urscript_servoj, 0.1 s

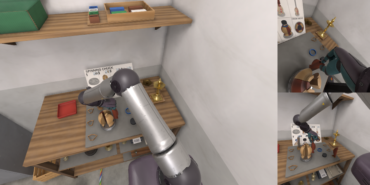R joints -31 60 22 75 125 -79 -38, 516 281 194, 1 -3 -100, 35 -94 3, 0, tips 15 37 124, 16 57 126, 6 45 63, -10 43 56, -22 42 51. Torso joints 880. Camera 21 147 913, 65 -7 -75, -11 -99 0
servoj([-0.5387, 1.0417, 0.3867, 1.3023, 2.1831, -1.3735, -0.6568])
rq_move(255)
set_thumb([0.015, 0.037, 0.124])
set_index([0.016, 0.057, 0.126])
set_middle([0.006, 0.045, 0.063])
set_ring([-0.010, 0.043, 0.056])
set_little([-0.022, 0.042, 0.051])
set_torso([0.880])

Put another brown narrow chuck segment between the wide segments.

servoj([-0.5976, 1.0804, 0.3962, 1.2323, 2.1916, -1.4284, -0.6386])
set_thumb([0.018, 0.048, 0.121])
set_index([0.018, 0.044, 0.121])
